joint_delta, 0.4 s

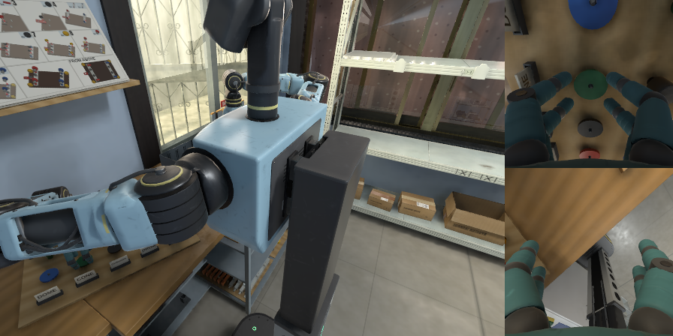R joints 124 84 -113 132 -80 96 1, 347 -301 271, 0 0 -100, -68 -73 0, 112, tips 19 -66 131, 19 66 131, -19 66 131, -19 -66 131. L joints 80 42 -107 75 -91 66 12, 534 265 42, -1 0 -100, 92 -38 -1, 39, tips 19 28 131, 19 -27 131, -19 -27 131, -19 28 131. Torso joints 827. Base. Camera -186 419 676, 45 -72 -52, -85 -53 0

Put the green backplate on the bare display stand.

R500500500499500500500500i500500500m500500500r500500500 L483491498484494482497499t500500500i500500500m500500500r500500500 B500500500
